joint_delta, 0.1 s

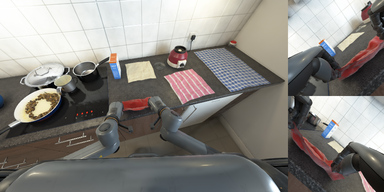R joints -7 41 -51 128 -28 -45 57, 434 -53 968, 38 15 -91, 85 34 41, 0, tips 15 43 124, 24 51 125, 6 51 126, -13 47 121. L joints -8 51 -56 134 -43 -67 82, 404 128 980, 41 1 -91, -91 -2 -41, 0, tips 16 -39 124, 24 -51 125, 6 -50 124, -13 -48 121. Torso joints 776. Base. Head -2 55. Camera 123 -2 1520, 57 -2 -82, -3 -100 0

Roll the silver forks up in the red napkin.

R502498500498500500500500t504520492i499486494m500491495r500500500 L499500500499498501502501t502489497i499508497m500502499r500500500 B500500500
